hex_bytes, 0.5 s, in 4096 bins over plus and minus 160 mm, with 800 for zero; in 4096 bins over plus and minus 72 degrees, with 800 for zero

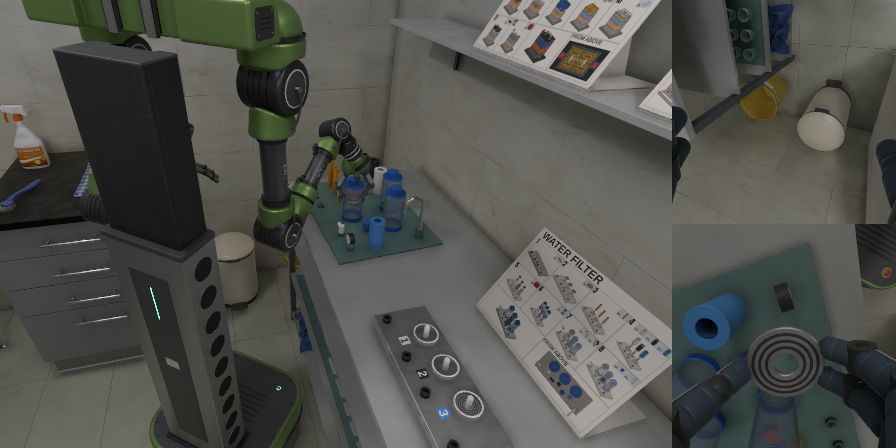R 82 675 1164, -1 100 1, -99 -1 -11, 44, tips 0 -31 145, 12 32 147, -12 30 146. L -473 726 1300, 32 90 30, -92 37 -15, 126, tips 0 75 145, 12 -74 147, -12 -74 147. Base. Camera 883, 2 56 83, 100 -4 0

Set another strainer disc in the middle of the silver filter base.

E2C5A590D7FA7FC9E9C4B8008008008008008008008008008057FF7FD800800800000800800800800800800800800800800800800
